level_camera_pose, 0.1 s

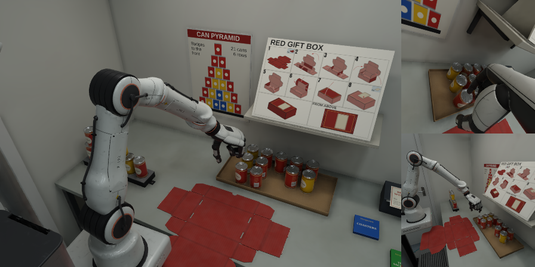R 67 858 1024, -3 100 3, 95 2 31, 41, tips 21 23 177, 21 110 178, 9 62 106, -14 57 94, -30 56 84. Base. Camera 1011, -4 58 81, 100 6 0
R517714506497600503595502531041t500500500i500500500m500500500r500500500l500500500 B500500500

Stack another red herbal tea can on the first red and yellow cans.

R527719506500600501598500522041
